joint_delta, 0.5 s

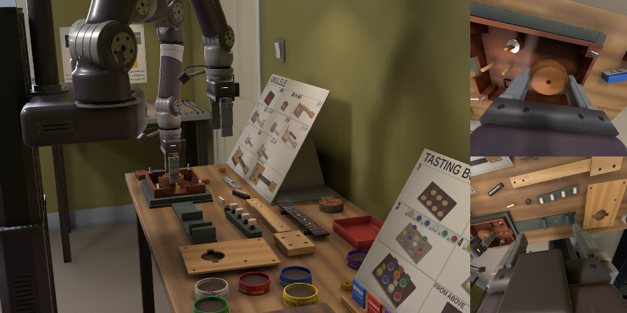R joints -38 25 24 103 0 28 38, 349 38 256, 0 0 -100, 0 -100 0, 94. L joints 42 57 28 105 1 -11 -42, 268 376 47, 0 0 -100, 0 100 0, 70. Torso joints 858. Base. Camera -4 -1408 549, 25 94 -24, 96 -26 -3

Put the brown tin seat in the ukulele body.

L501521502482500496499490 B500500500
